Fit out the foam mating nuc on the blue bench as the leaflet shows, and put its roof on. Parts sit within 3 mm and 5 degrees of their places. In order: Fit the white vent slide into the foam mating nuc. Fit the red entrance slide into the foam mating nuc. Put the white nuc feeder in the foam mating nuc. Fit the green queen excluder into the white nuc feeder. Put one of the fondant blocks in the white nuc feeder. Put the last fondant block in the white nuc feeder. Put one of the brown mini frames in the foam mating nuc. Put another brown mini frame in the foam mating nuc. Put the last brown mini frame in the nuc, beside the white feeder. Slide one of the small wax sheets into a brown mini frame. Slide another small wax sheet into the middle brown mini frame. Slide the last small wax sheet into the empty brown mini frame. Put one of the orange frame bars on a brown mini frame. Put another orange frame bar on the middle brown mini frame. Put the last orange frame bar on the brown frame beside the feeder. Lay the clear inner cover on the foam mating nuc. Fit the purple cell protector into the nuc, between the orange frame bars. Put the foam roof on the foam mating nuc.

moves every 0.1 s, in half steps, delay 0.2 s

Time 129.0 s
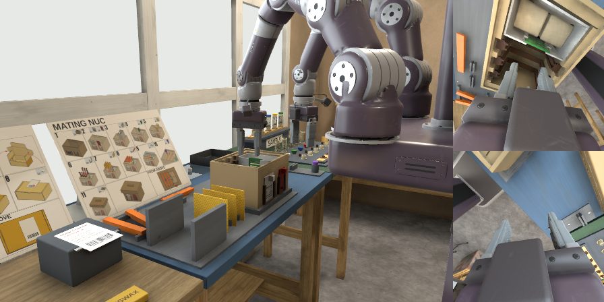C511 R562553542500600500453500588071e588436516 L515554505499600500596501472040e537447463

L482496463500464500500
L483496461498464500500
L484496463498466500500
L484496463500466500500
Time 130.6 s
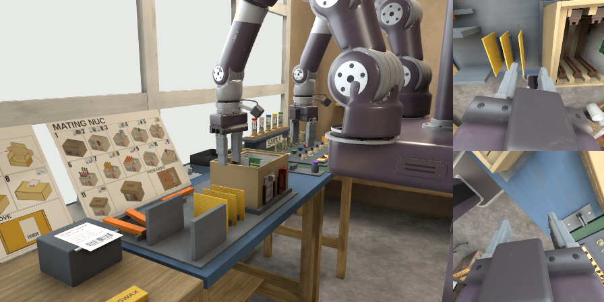C511 R562553541500600500453500588071e588436516 L500553474500600500570499572040e528439445

L499520490498474500500
L500508496500486502500
L500500498
hold
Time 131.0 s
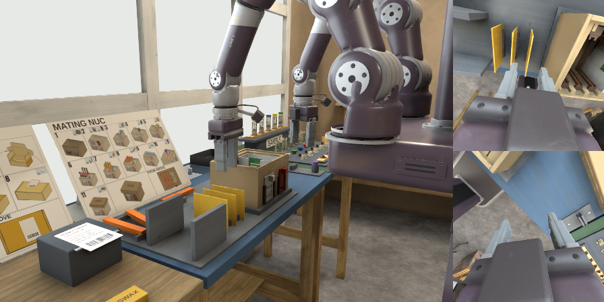C511 R562553541500600500453500588071e588436516 L499556471501600500553500585040e526441444

hold
L502522498500502500480
L504546498
Re500500498 L504552500500500500500e474532526
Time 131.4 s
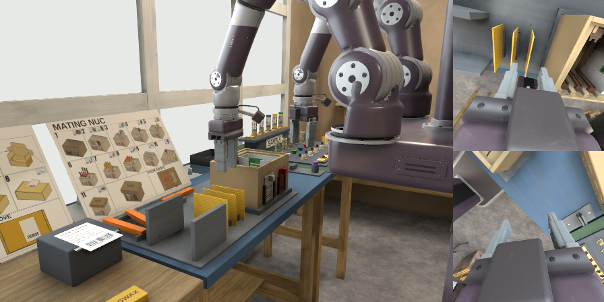C511 R562553541500600500453500588071e588436516 L499558471500600500553500585029e525442445

L502546500
L502540498
L500532498
L500518498
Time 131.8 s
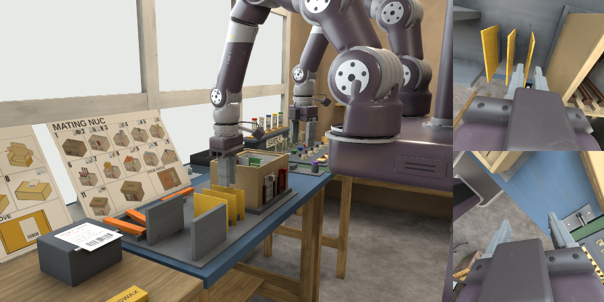C511 R562553542500600500453500588071e588437516 L499568471500600500553500585020e521449450

hold
hold
L502498498500500500480
L502498498
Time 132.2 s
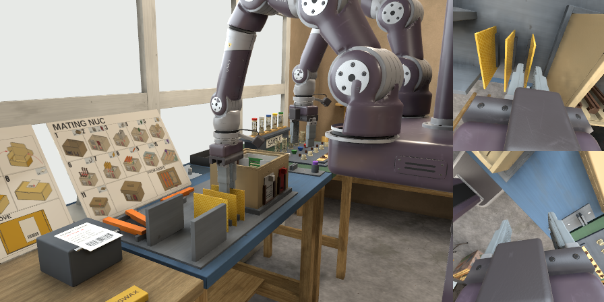C511 R562553541500600500453500588071e588437516 L499571471500600500553500585020e520451451

hold
hold
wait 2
L500476498
L500454498
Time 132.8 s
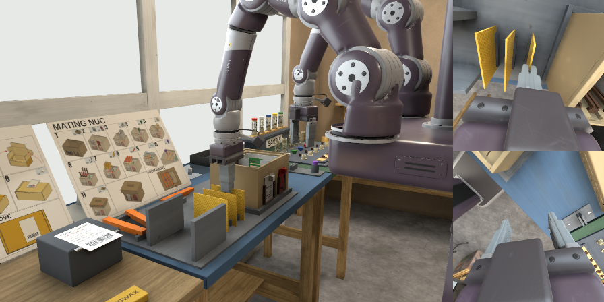C511 R562553541500600500453500588071e588437516 L499571471500600500553500585002e520451451

L502434498
L502420498
L502406500
L504402502
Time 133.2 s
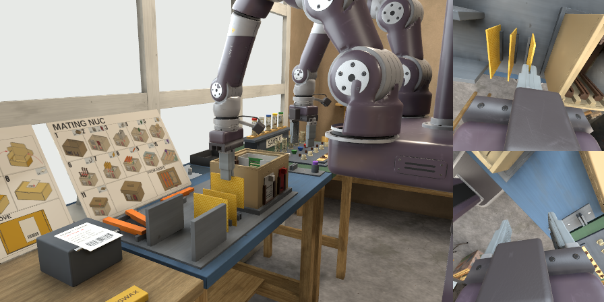C511 R562553541500600500453500588071e588437516 L499560471500600500553500585002e523444448

L509404515500500500500
L516416533
L526442558502500504500
L535468578506500506500
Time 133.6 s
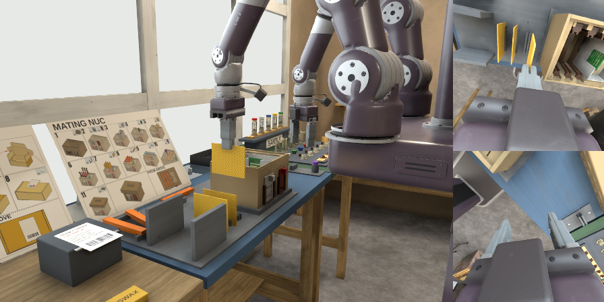C511 R562553541500600500453500588071e588437516 L500538474499600500553500585002e534431439

L537486581508500507500
L533500570506500506500
L523520546504500504500
L513532521
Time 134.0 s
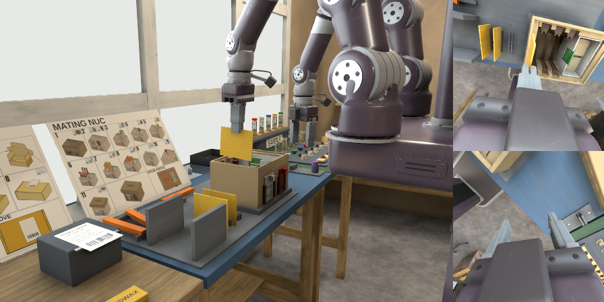C511 R562553542500600500453500588071e588437516 L506534489494600503552501585002e538431443

L504524506
L502508500
hold
hold
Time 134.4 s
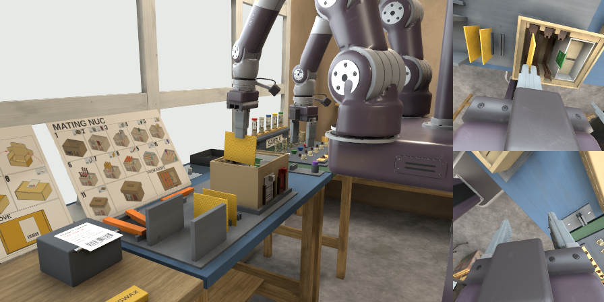C511 R562553542500600500453500588071e588437516 L508539494493600504552500585002e539434449

hold
hold
L500508498
L502516496500500502500
L502514496
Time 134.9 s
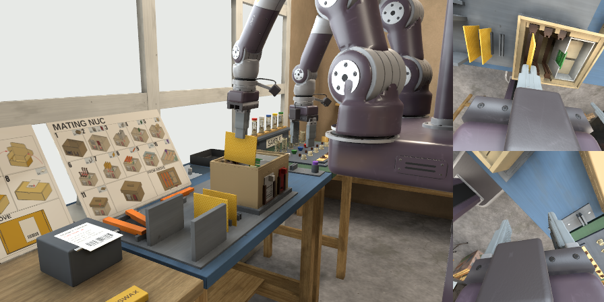C511 R562553541500600500453500588071e588437516 L509539494493600504552500585002e539434449

L502510498
L502508496
L504508496
L502508498498502498500
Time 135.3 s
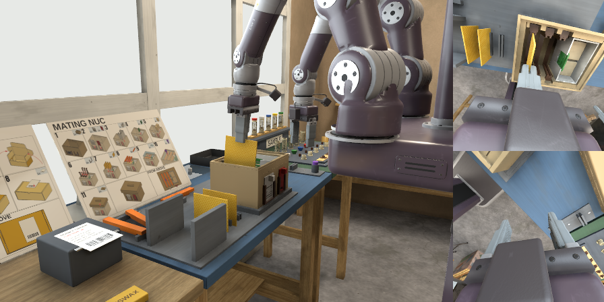C511 R562553542500600500453500588071e588437516 L509542494492600504552501585002e538435450

L498510500496502494500
L494512502495500490500
L492510503495500490500
L496506502496500494500
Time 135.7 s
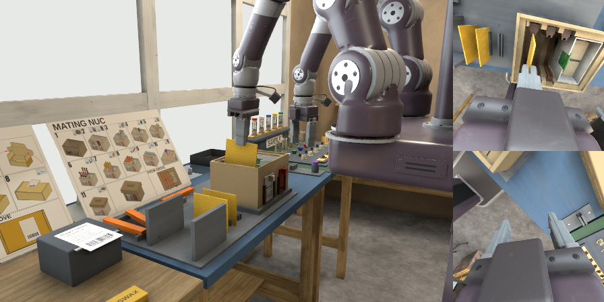C511 R562553541500600500453500588071e588437516 L509545494496600502553501585002e536438452

hold
hold
hold
L500498498
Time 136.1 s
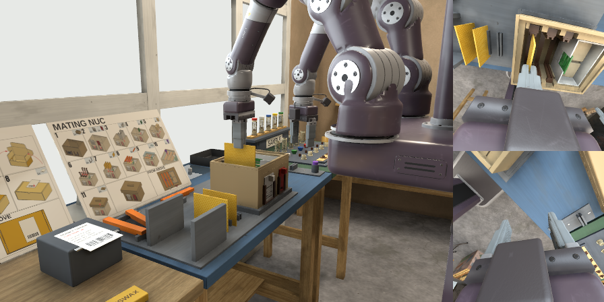C511 R562553542500600500453500588071e588437516 L508546494500600499553501585002e534439454

hold
L500508498
L500524498
L500540498
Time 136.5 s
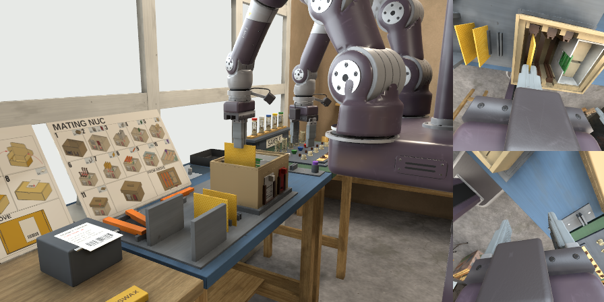C511 R562553542500600500453500588071e588437516 L508546494499600500553501585002e534439454

L500552498
L502556498
L502552498
L500540498
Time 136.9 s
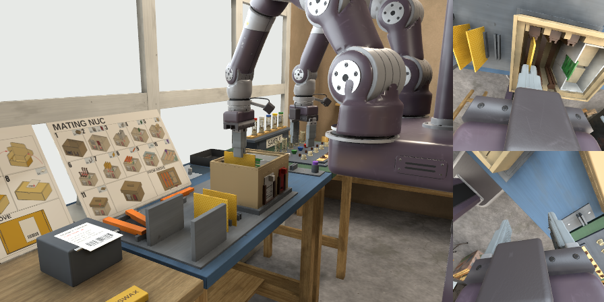C511 R562553542500600500453500588071e588437516 L508556494500600499553501585002e531446458

L500526498
L502512498500498500500
hold
hold
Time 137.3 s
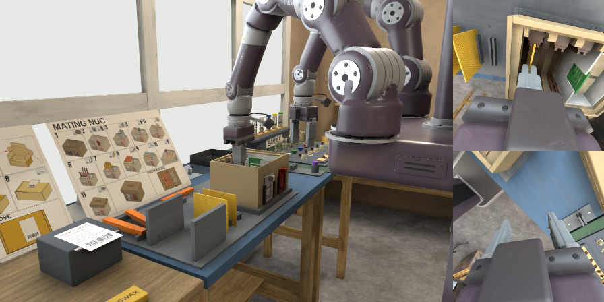C511 R562553542500600500453500588071e588437516 L508564494500600499553501585002e529450461

hold
L500498498500500500510
hold
hold
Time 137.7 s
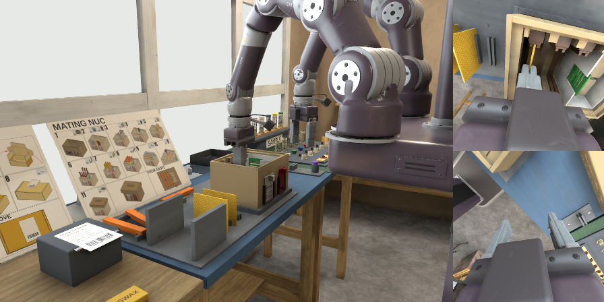C511 R562553542500600500453500588071e588437516 L508564494500600499552501585012e529450461

hold
L500488498
L500470498
L500456494
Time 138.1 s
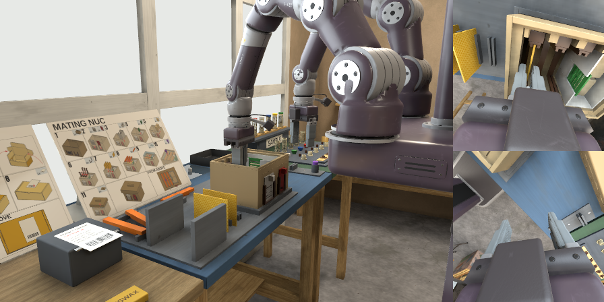C511 R562553542500600500453500588071e588437516 L508564494500600499552501585012e529450461

L499450490
L491460477
L483482457
L472498438500500500528
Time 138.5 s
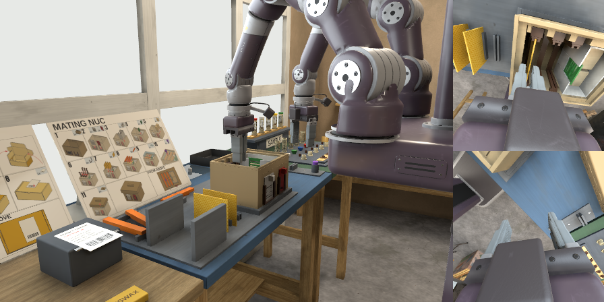C511 R562553541500600500453500588071e588437516 L507555493499600500552501585012e531445457

L465504422
L462506411500500500500
L460506409
L465506418500500500500
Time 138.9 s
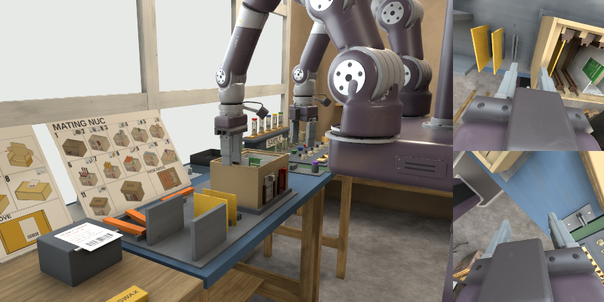C511 R562553542500600500453500588071e588437516 L501555479500600500553500585040e528441450

L472504434
L483502457
L493502480
hold
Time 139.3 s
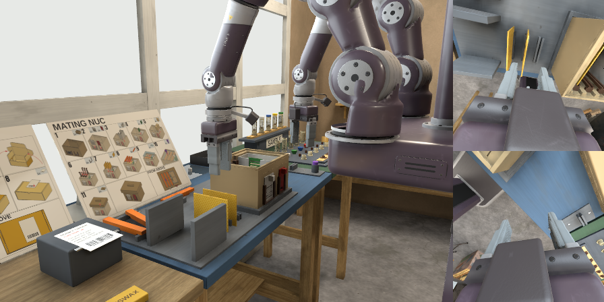C511 R562553541500600500453500588071e588437516 L494556463500600501553499585040e523440441

hold
hold
hold
L500520500500500500480
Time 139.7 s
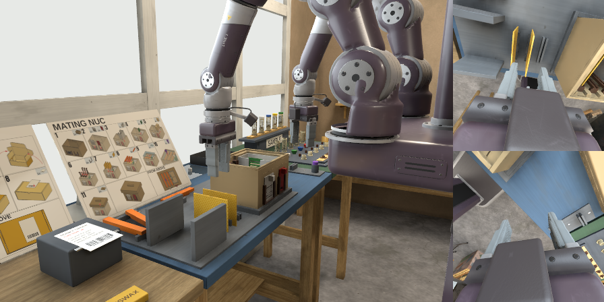C511 R562553541500600500453500588071e588437516 L494556462500600500553500585040e522440440

L500542502
L502550500
L502546498500500502500
L502540498
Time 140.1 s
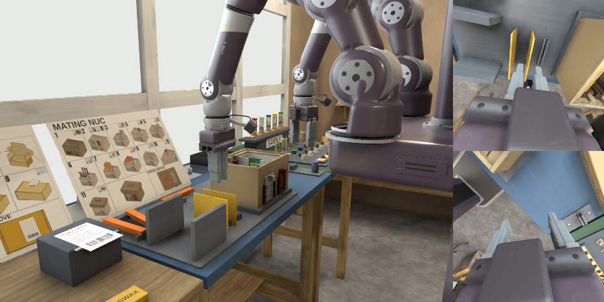C511 R562553541500600500453500588071e588437516 L493562462501600500553500585020e520443442

L502532498
L500518500
hold
L502498498
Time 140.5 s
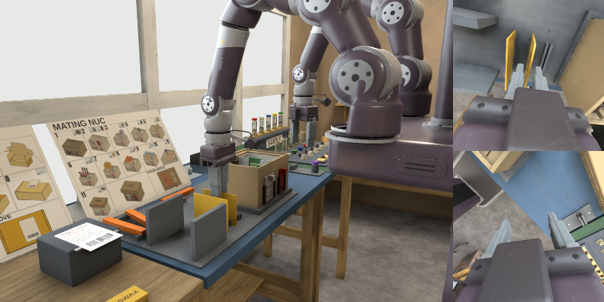C511 R562553541500600500453500588071e588437516 L494571462500600500553500585020e516450445

L502498498500500500480
hold
hold
hold
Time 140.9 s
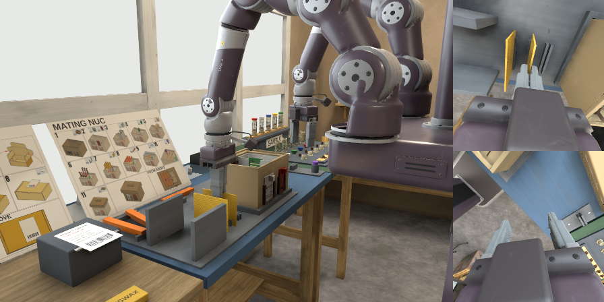C511 R562553541500600500453500588071e588437516 L494571463500600500553500585002e516450445

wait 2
L502476498
L502452498
L504430500
L506416506
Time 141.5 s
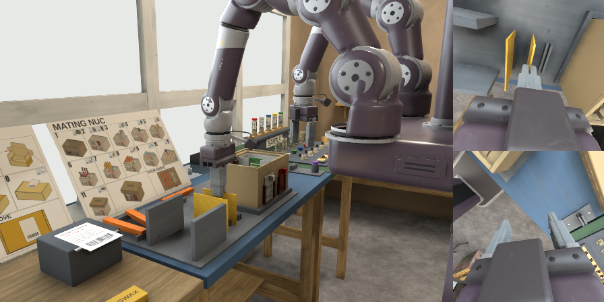C511 R562553541500600500453500588071e588437516 L493569463500600500553500585002e517449445

L511408519
L520410531
L529418550502500500500
L536430566504500502500
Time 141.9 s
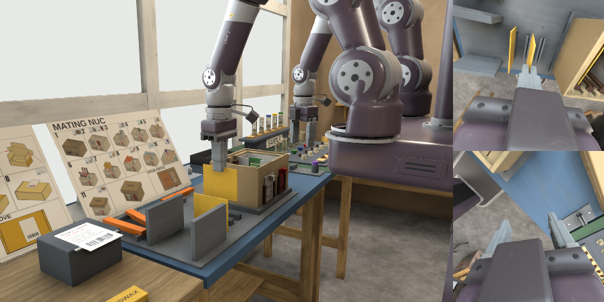C511 R562553541500600500453500588071e588437516 L495552464499600500553500585002e525438440

L541448577504500504500
L545462583504500504500
L546470587504500504500
L546474587506500502500
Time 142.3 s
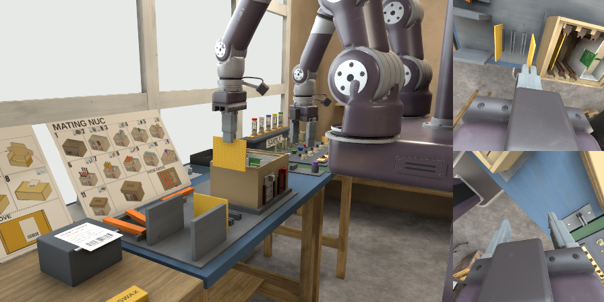C511 R562553541500600500453500588071e588437516 L501537478496600501552501585002e535431440

L541488575506500502500
L534504560504500502500
L522528537
L511544519
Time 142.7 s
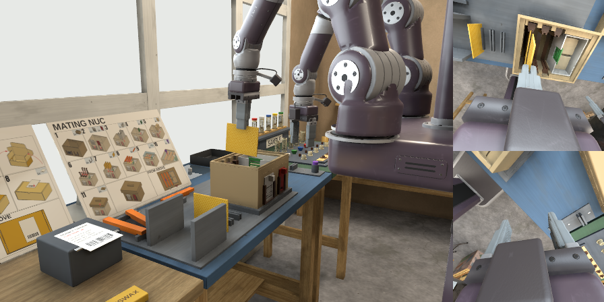C511 R562553542500600500453500588071e588437516 L510532496493600504552500585002e541432447

L504532506
hold
hold
hold
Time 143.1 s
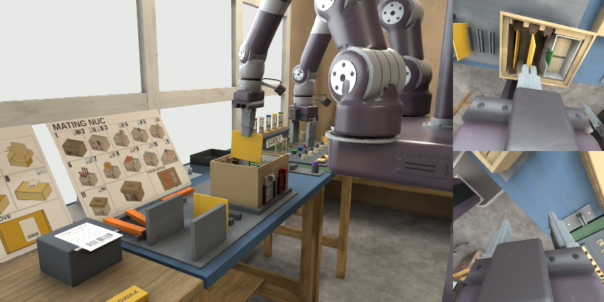C511 R562553542500600500453500588071e588437516 L513539502493600504552500585002e540436453

hold
L502506498500500502500
L502514498
L500514496500502502500
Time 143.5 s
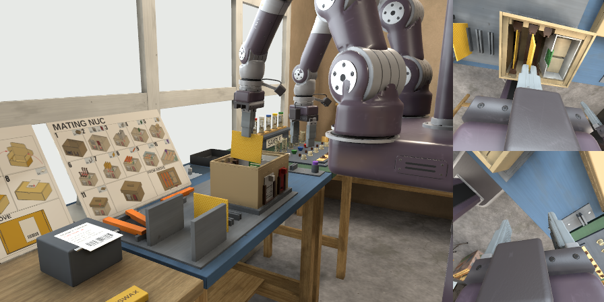C511 R562553541500600500453500588071e588437516 L513539502493600504552500585002e540436453

L500510498
L502508496
L504508494
L502508496498500498500
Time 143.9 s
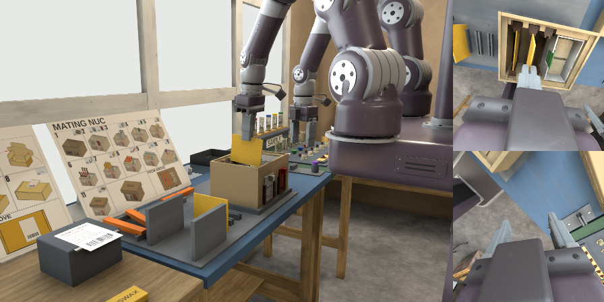C511 R562553542500600500453500588071e588437516 L513542502492600504553501585002e540438454

L498510500496500494500
L494510504495500490500
L492510503495500490500
L496506502496500494500
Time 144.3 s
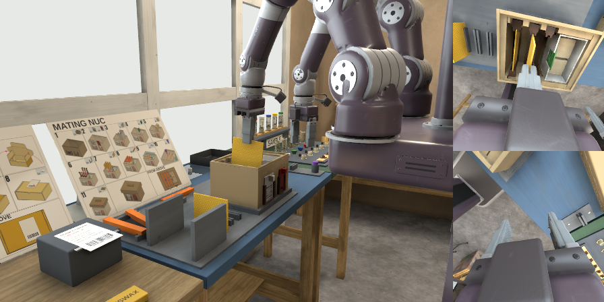C511 R562553541500600500453500588071e588437516 L513545502495600502553501585002e538440457

hold
hold
hold
hold
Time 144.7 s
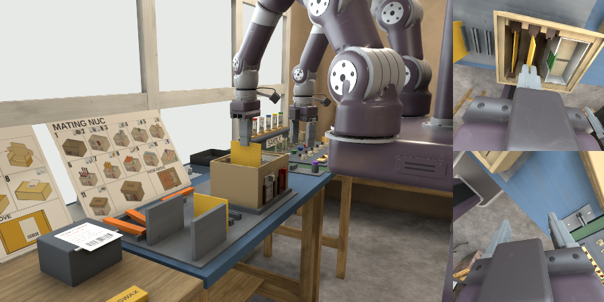C511 R562553542500600500453500588071e588437516 L512546502499600500553501585002e537442458

hold
L498516498
L500536498
L500548498
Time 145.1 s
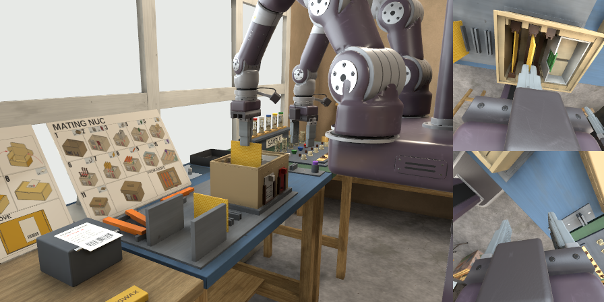C511 R562553542500600500453500588071e588437516 L512546502499600500553501585002e537442458

L500554498500500500500
L500554498
L500548496
L500532498
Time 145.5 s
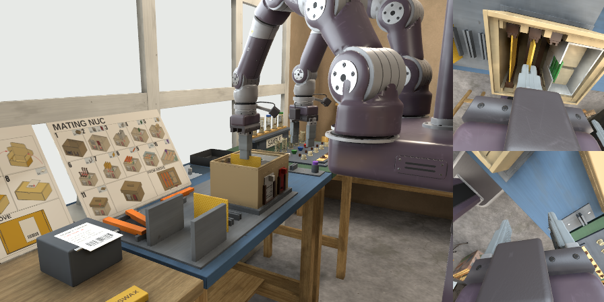C511 R562553542500600500453500588071e588437516 L512558502499600499553501585002e534447462

L500518498
hold
hold
hold
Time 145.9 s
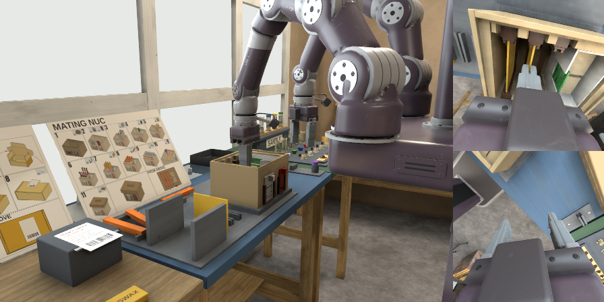C511 R562553542500600500453500588071e588437516 L512564502499600499553501585002e533452465

hold
L500500498500500500510
hold
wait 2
L502488496
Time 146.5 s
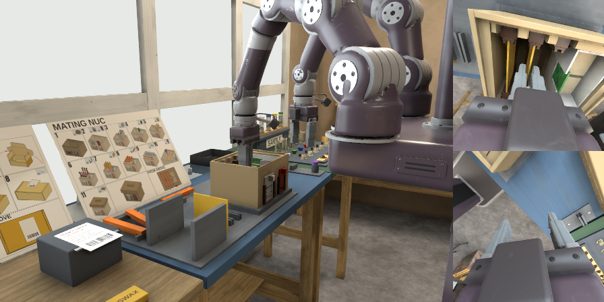C511 R562553542500600500453500588071e588437516 L512564502499600499553501585012e533453465

L502468496
L500454494
L497452488
L486462471
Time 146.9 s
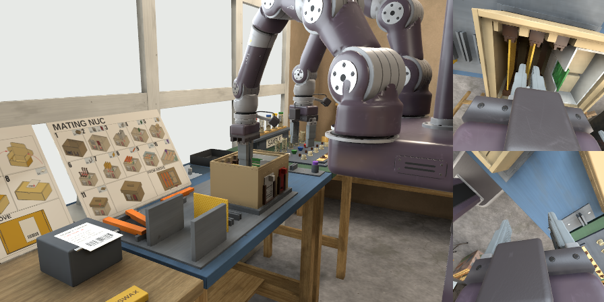C511 R562553542500600500453500588071e588437516 L512560502499600499553501585012e534449463

L473478450
L465490430500500500528
L457494415
L456496409
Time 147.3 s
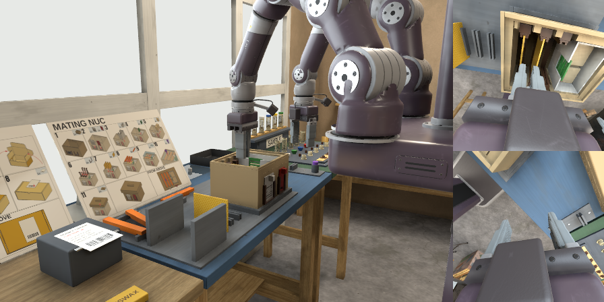C511 R562553542500600500453500588071e588437516 L508554494499600500553501585012e532443455

L456496409500498500500
L456496409
L456496411
L458496413
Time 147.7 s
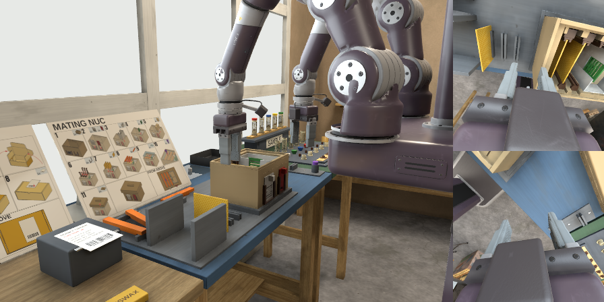C511 R562553541500600500453500588071e588437516 L499553475500600501552499585040e527439444

L459496417
L468506436
L481520459
L491522479
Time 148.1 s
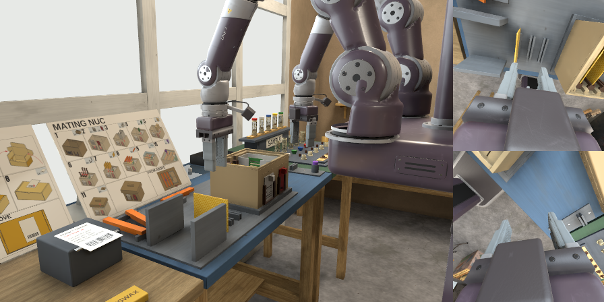C511 R562553541500600500453500588071e588437516 L490553457500600501552499585040e522438435

hold
hold
L502498498
hold
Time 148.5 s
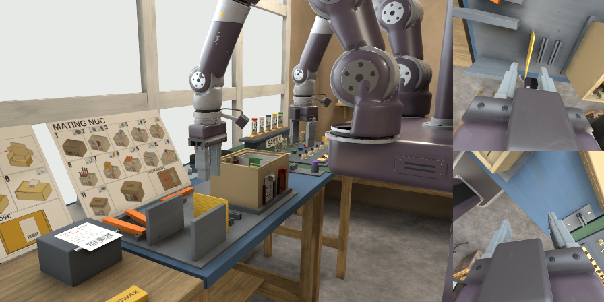C511 R562553541500600500453500588071e588437516 L488556454500600500552500585040e520440435

hold
L502522500500500500480
L504544502
L502550502
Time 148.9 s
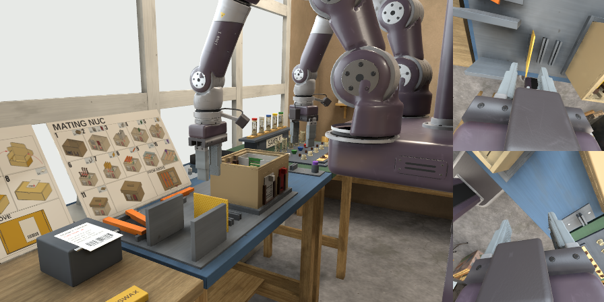C511 R562553541500600500453500588071e588437516 L488556454500600500552500585040e520440435

L500546500
L502540498
L502532498
L502518498
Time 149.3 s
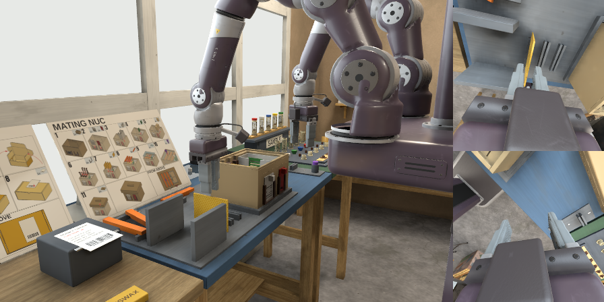C511 R562553541500600500453500588071e588437516 L488566454500600500553500585020e515447438

hold
hold
L502498498500500500480
hold
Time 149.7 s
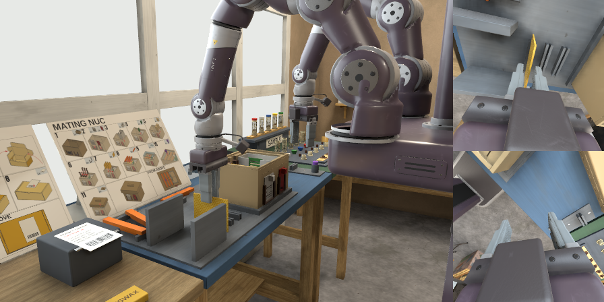C511 R562553541500600500453500588071e588437516 L488571454500600500552500585020e512450440

hold
hold
hold
hold
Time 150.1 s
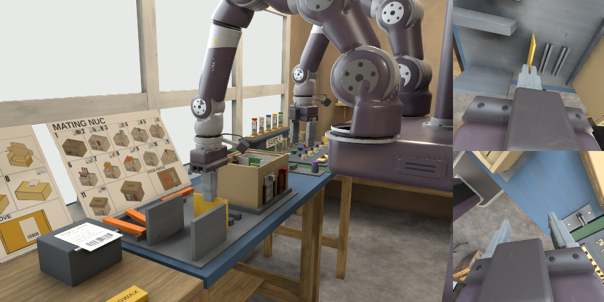C511 R562553541500600500453500588071e588437516 L488571454500600500553500585002e512450440

hold
hold
L502498500
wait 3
L502476498
L502450500
L506424502
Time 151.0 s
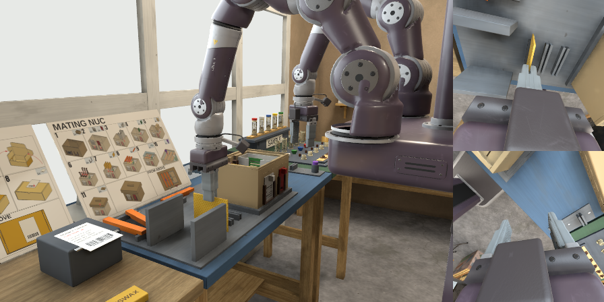C511 R562553541500600500453500588071e588437516 L489570454500600500553500585002e513449439

L507408509
L517402523
L525406542500500500500
L536422562502500500500
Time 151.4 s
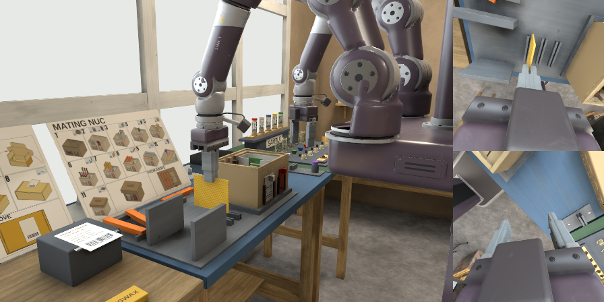C511 R562553541500600500453500588071e588437516 L489556455499600500553500585002e520440436

L545442579502500502500
L550460589504500502500
L554470594504500502500
L556476594504500502500
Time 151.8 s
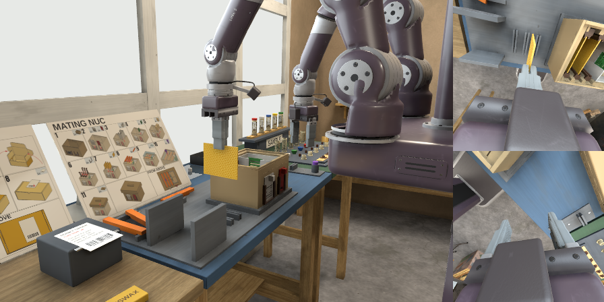C511 R562553541500600500453500588071e588437516 L496540467497600500552501585002e532431436

L554478594
L554480594504502502500
L554482592506502502500
L551490583506500502500
